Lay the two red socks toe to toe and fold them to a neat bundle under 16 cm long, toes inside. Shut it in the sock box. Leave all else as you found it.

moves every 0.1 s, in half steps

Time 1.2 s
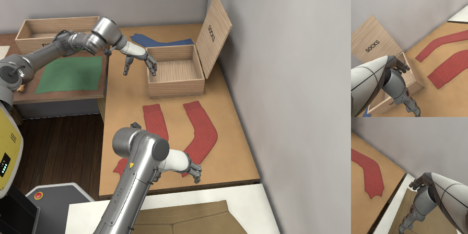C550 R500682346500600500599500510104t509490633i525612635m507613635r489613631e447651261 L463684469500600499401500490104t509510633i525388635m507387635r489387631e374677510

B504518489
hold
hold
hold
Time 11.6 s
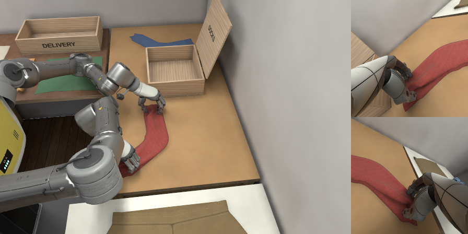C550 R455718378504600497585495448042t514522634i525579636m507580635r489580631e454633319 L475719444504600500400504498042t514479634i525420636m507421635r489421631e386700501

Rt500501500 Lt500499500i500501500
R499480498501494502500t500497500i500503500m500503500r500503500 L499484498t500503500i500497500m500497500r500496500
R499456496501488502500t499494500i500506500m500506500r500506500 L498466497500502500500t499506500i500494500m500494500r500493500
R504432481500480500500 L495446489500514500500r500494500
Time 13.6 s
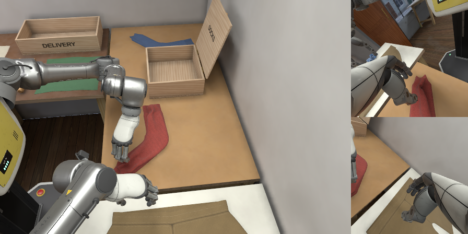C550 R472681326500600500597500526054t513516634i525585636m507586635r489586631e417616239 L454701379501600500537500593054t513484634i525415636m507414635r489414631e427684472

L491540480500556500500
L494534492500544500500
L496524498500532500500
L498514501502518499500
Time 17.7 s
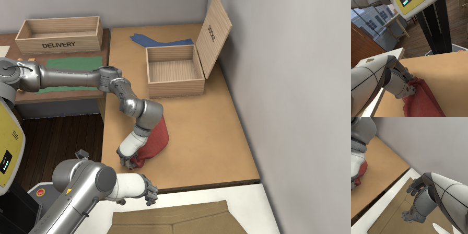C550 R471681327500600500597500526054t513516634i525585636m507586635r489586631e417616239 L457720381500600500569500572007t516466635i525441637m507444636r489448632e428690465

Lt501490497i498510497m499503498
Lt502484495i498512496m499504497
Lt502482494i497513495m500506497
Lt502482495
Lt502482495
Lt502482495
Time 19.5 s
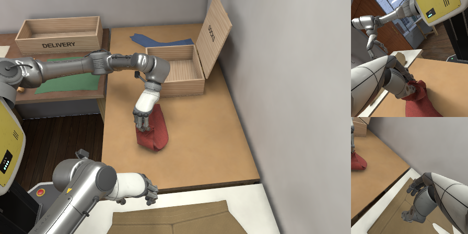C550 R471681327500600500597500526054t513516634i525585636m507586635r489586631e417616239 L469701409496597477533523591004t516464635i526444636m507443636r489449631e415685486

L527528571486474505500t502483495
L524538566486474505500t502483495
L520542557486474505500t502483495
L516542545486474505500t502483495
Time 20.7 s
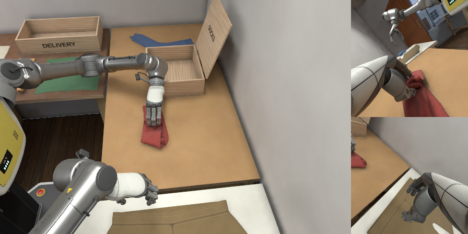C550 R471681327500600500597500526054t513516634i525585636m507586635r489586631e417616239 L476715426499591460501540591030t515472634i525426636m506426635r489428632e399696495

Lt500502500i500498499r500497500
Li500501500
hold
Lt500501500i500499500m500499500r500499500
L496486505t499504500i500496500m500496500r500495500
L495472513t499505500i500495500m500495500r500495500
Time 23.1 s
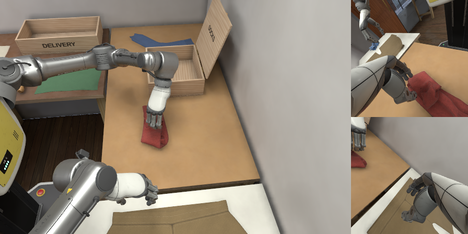C550 R471681327500600500597500526054t513516634i525585636m507586635r489586631e417616239 L481700417502600507528493596041t514478634i525421635m506421635r489421632e423675483

hold
L493510490500502500500
L488522479500506500500
L484534470500508500500
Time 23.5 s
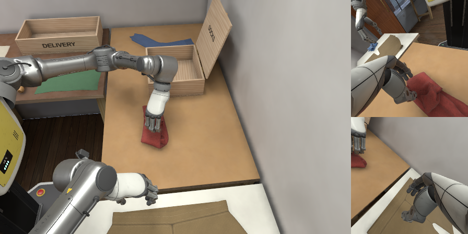C550 R471681327500600500597500526054t513516634i525585636m507586635r489586631e417616239 L480703414502600507530493595041t514478634i525421635m506421635r489421632e423677482

L482540464500508500500
L481546465500508500500
L482546466500508500500
L485544474500510500500
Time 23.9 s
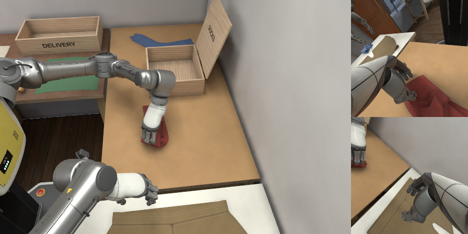C550 R471681327500600500597500526054t513516634i525585636m507586635r489586631e417616239 L476713407502600507536493593041t514478634i525421635m506421635r489421632e423683479

L489542481499510498500
L492532488499508498500
L495522496500506500500
L497512499500504500500
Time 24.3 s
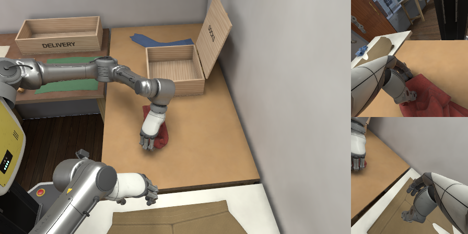C550 R471681327500600500597500526054t513516634i525585636m507586635r489586631e417616239 L475720405503600507541493591041t514478634i525421635m506421635r489421632e423686476

L498504501
hold
Lt501497500i500502500m500501500r500502500
Lt501493500i500505500m500504500r500506500
Lt501494500
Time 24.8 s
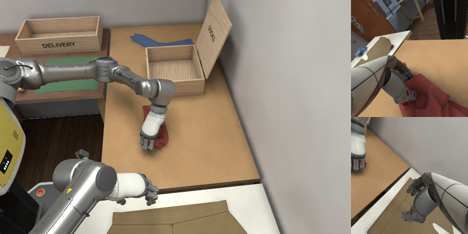C550 R471681327500600500597500526054t513516634i525585636m507586635r489586631e417616239 L475720405503600507542492591038t514476634i525423635m506422635r489423632e423687476

Lt501494500i500505500m500504500r500506500
Lt501495500i500505500m500504500r500506500
Lt501495500i500505500m500504500r500506500
Lt501494500i500505500m500504500r500506500
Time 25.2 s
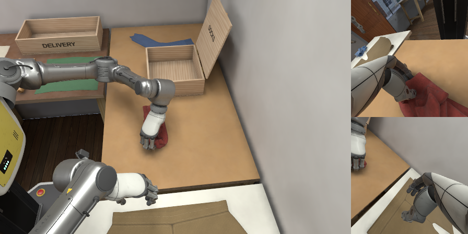C550 R471681327500600500597500526054t513516634i525585636m507586635r489586631e417616239 L475720405503600507542492591028t515472635i525429635m506427635r489431632e423687476

Lt501494499i500505500m500504500r500506500
Lt501493499i500505500m500504500r500506500
Lt501493499i500505500m500505500r500506500
Li500505500m500505500r500506500
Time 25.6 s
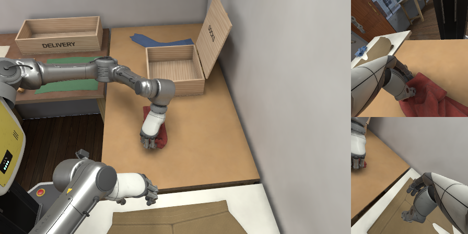C550 R471681327500600500597500526054t513516634i525585636m507586635r489586631e417616239 L475720405503600507542492591018t516468634i525435636m506433635r489438632e423687476

Lt501495500i500505500m500505500r500506499
Lt501495500i500506500m500505500r500506499
Lt501494500i500506500m500505500r500506500
Lt500497499i500506499m500505500r500505500
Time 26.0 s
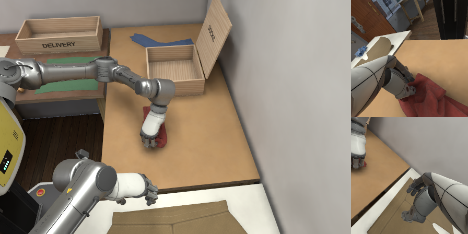C550 R471681327500600500597500526054t513516634i525585636m507586635r489586631e417616239 L475720405503600507542492591010t516466635i525441636m506439635r489445631e423687476

Li500507499m500505500
Li499506499m500505500
Li499505499m500505500
Lm500506500
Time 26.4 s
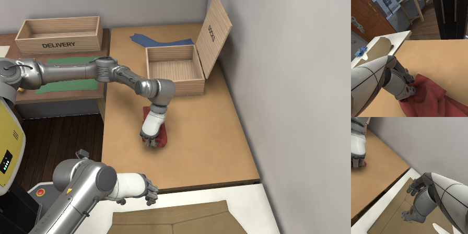C550 R471681327500600500597500526054t513516634i525585636m507586635r489586631e417616239 L475720405503600507542492591006t516467635i525447636m506443636r489448631e423687476

Lt501494499m500501499
Lt501488497i499505498m500502498
Lt502482495i498508497m500503497
Lt502481495m500505498
Lt502482495i497508497
Lt502482495
Lt502482495i497509497
Lt502482494m499506497
Lt502482494
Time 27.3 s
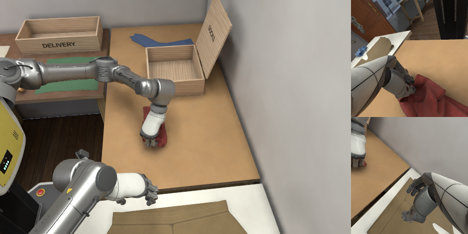C550 R471681327500600500597500526054t513516634i525585636m507586635r489586631e417616239 L475720405503600507542492591002t516465635i525448635m507445636r489448631e423687476

L498492504t502482494
L497478509498498501500t502482495
L495460521496492501500t502482495e495478521
L494446533493482500500t502482495
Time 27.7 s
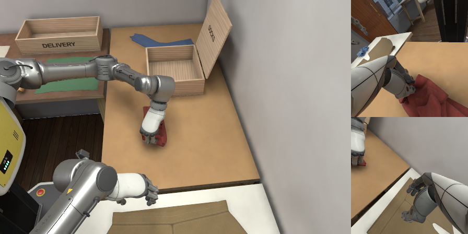C550 R472681327500600500597500526054t513516634i525585636m507586635r489586631e417616239 L475715406503600506539494592002t516464635i525448635m507445636r489448631e422684479

L495440545490476500500t502482494
L493446553488474501500t502482494
L493456561490472502500t502482494
L492464566491472501500t502482494
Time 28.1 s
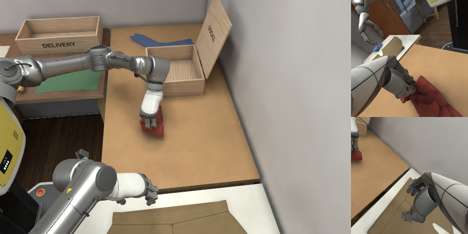C550 R471681327500600500597500526054t513516634i525585636m507586635r489586631e417616239 L474704417502600499521501598001t516464635i525448635m507445636r489448631e415680489

L492472569490474500500t502482494
L491482575488474501500t502482494
L491494575490472502500t502482495
L491504575491472501500t502482495
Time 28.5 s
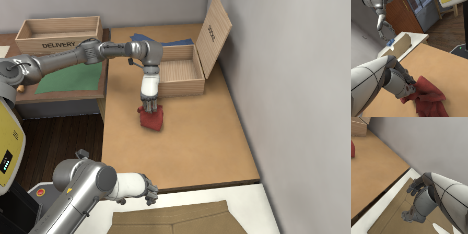C550 R471681327500600500597500526054t513516634i525585636m507586635r489586631e417616239 L473700432503600491501509600001t516464635i525448635m507446636r489448631e403680500

L490514573491474501500t502482495
L490522570490474500500t502482494
L492530562490474500500t502482494
L493536549491474501500t502482494
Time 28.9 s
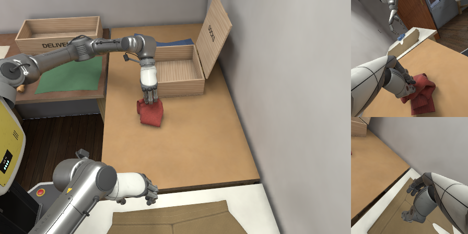C550 R471681327500600500597500526054t513516634i525585636m507586635r489586631e417616239 L471705447505599485482516597001t516464635i525448635m507445636r489448631e389682508

L495536535491476501500t502482494
L496530522493480500500t502482494
L496518512497486499500t502484495i498507497m500504498r500498500
Lt501493497i501494501m500496499r500491501
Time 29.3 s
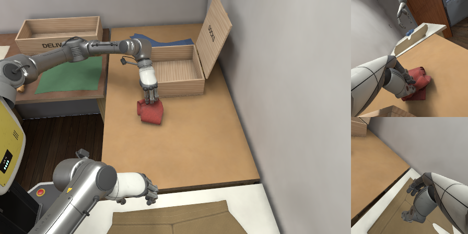C550 R471681327500600500597500526054t513516634i525585636m507586635r489586631e417616239 L471711452507598480467521592001t516464635i525448635m507445636r489448631e381685510

Lt499502499i501486501m500487500r500487500
Lt499506499i500486500m500486499r500484500
Lt499508500i499482499m500488500r500488500
Li500490499r500493500
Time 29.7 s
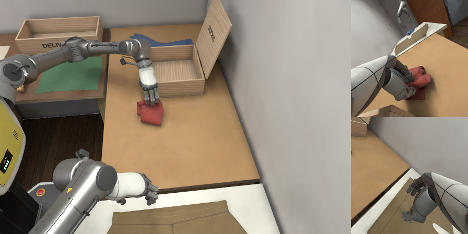C550 R471681327500600500597500526054t513516634i525585636m507586635r489586631e417616239 L471711452507598481467520592020t516468634i525433635m507431635r489431631e380685510

Lt500501500i500496500
hold
L499498498
Lm500501500
hold
L499496498
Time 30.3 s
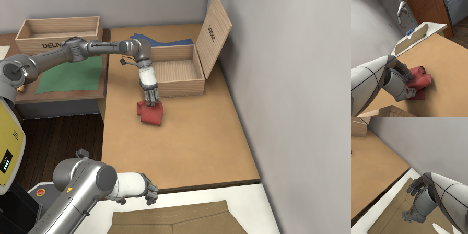C550 R471681327500600500597500526054t513516634i525585636m507586635r489586631e417616239 L471711452507598481467520592024t515469634i525429635m507429635r489429631e380685510

hold
hold
L499482498t500502500i500498500m500498500r500498500
L498464497
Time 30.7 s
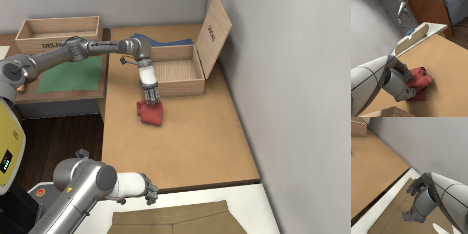C550 R471681327500600500597500526054t513516634i525585636m507586635r489586631e417616239 L471709452507598481467520592026t515470634i525428635m507429635r489428631e381685510

L499444491511508502500
L500434478522516504500t500502500i500498500m500498500r500498500
L505440458528520505500t499505500i500495500m500495500r500495500
L505462441528518505500t499508500i500492500m500492500r500492500
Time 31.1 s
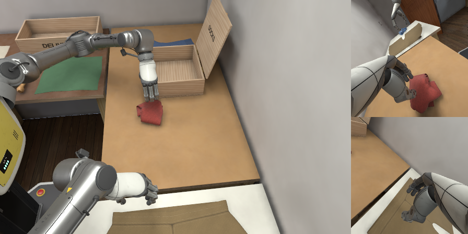C550 R471681327500600500597500526054t513516634i525585636m507586635r489586631e417616239 L471698448503600493476507597031t515473634i525426635m507426635r489425631e390676509

L506488438528518505500t498510500i500490500m500490500r500490500
L506506445526520506500t499509500i500491500m500491500r500491500
L505512458526520506500i500495500r500495500
L503510469525518505500
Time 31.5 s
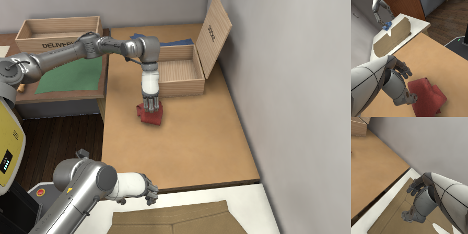C550 R471681327500600500597500526054t513516634i525585636m507586635r489586631e417616239 L473699437499599516491484598053t513484634i525415635m507414635r489414631e405673501

L500504483517512503500
hold
L497498499502500499500
hold
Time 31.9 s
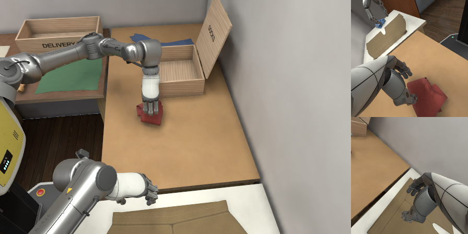C550 R471681327500600500597500526054t513516634i525585636m507586635r489586631e417616239 L473699436499598521495479598054t513484634i525415635m507414635r489414631e409672498

hold
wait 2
L497510495500506500500
L495526489500512500500
L495538486500514500500
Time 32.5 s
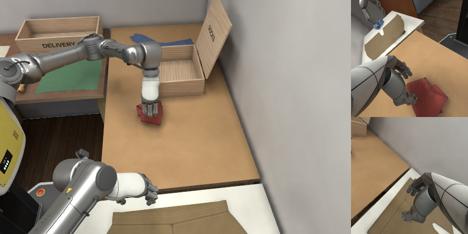C550 R471681327500600500597500526054t513516634i525585636m507586635r489586631e417616239 L473702435500598521499479598054t513484634i525415635m507414635r489414631e409673497

L495542486499516498500
L496546488497516499500
L496546491498514501500
L497542495500514500500
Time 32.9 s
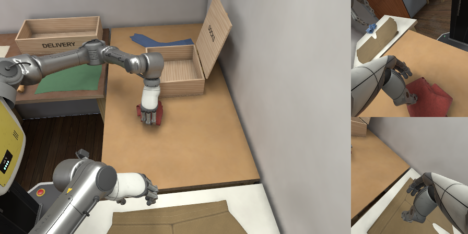C550 R471681327500600500597500526054t513516634i525585636m507586635r489586631e417616239 L472712432502598520510480597054t513484634i525415635m507414635r488414631e409679495

L496540498502514499500
L497530499499514498500
L497520499499514498500
L497510499500510500500
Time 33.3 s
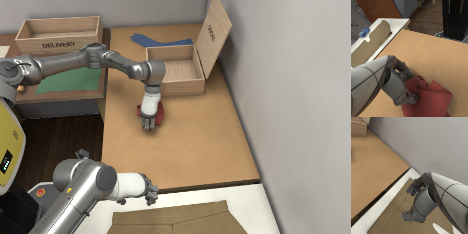C550 R471681327500600500597500526054t513516634i525585636m507586635r489586631e417616239 L472719432504598520520480596054t513484634i525415635m507414635r489414631e409682494

hold
hold
Lt500497500i500501500m500501500r500502500
Lt501494500i500505500m500505500r500505500
Lr500505500
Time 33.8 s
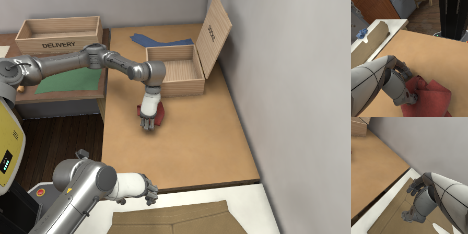C550 R471681327500600500597500526054t513516634i525585636m507586635r489586631e417616239 L472719432505598520522480595052t513483634i525416635m507416635r489416632e409682494

Li500505500m500505500r500505500
Lt501496500i500505500m500505500r500505500
Lt501496500i500505500m500505500r500505500
Lt501495500i500504500m500505500r500505500
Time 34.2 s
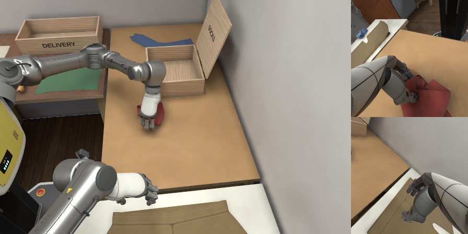C550 R471681327500600500597500526054t513516634i525585636m507586635r489586631e417616239 L472719432505598520522479595043t513481634i525423635m507423635r489423631e409682494

Lt501495500i500504500m500505500r500505500
Lt501495500i500504500m500504500r500505500
Lt501494500i500504500m500505500r500505500
Lt501494500i500505500m500505500r500505500
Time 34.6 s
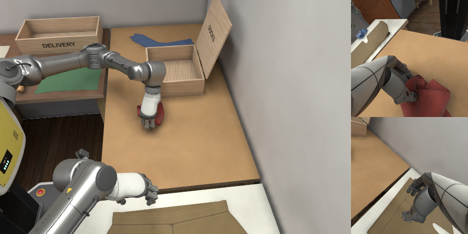C550 R471681327500600500597500526054t513516634i525585636m507586635r489586631e417616239 L472719432505598520522479595036t514480634i525428635m507428635r489429632e409682494

Lt501493500i500505500m500505500r500506500
Lt501493500i500505500m500505500r500506500
Lt501492500i500505500m500505500r500506500
Lt501497499i500505500m500505500r500506500
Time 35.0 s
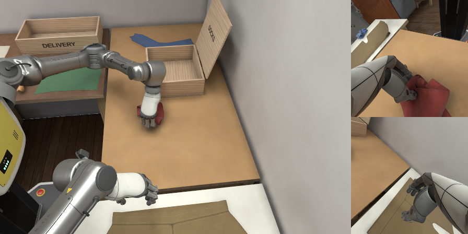C550 R471681327500600500597500526054t513516634i525585636m507586635r489586631e417616239 L472719432505598520522479595026t514476635i525434635m507435635r489436632e409682494

Li500505500m500505500r500506500
Li500505500m500505500r500506500
Li500506500m500505500r500506500
Li500506500m500505500r500506499
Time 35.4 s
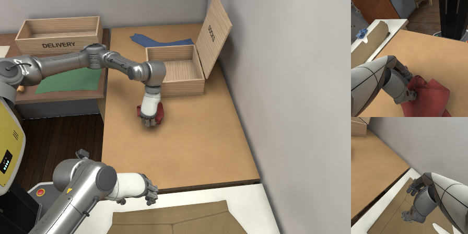C550 R471681327500600500597500526054t513516634i525585636m507586635r489586631e417616239 L472719432505598520522479595022t514477634i525440636m507440635r489443632e409682494

Li500506500m500505500r500505499
Li500507499m500506500
Li500507498m500506500r500502500
Lt501490499i499505498m500502499
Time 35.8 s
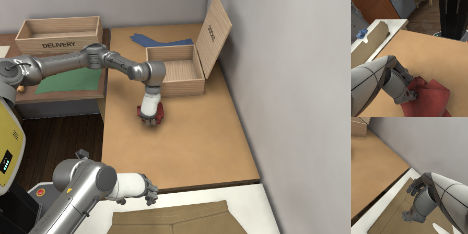C550 R471681327500600500597500526054t513516634i525585636m507586635r489586631e417616239 L472719432505598520522479595016t514478634i525446636m507446636r489448631e409682494

Lt502481497i498508497m499503497
Lt503473494i497511496m499505497
Lt503474493i497512495m499507497
Lt502476493m500508497
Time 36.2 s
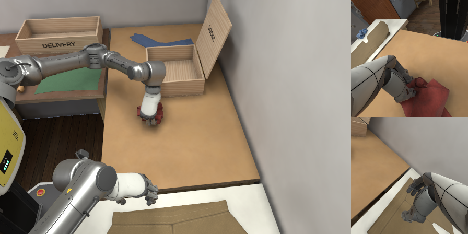C550 R471681327500600500597500526054t513516634i525585636m507586635r489586631e417616239 L472719432505598520522479595006t515471634i525451634m506447635r489448631e409682494

Lt502476493
Lt503475493m499508496
Lt503474493
Lt503474493
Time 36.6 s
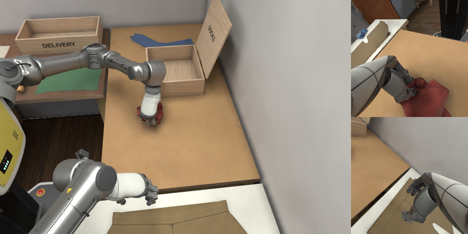C550 R471681327500600500597500526054t513516634i525585636m507586635r489586631e417616239 L472719432505598520522479595006t515471634i527451634m506447636r489448631e409682494

Lt503474492
L498500501t503474492
L499488503t503474492
L500470507t503474492
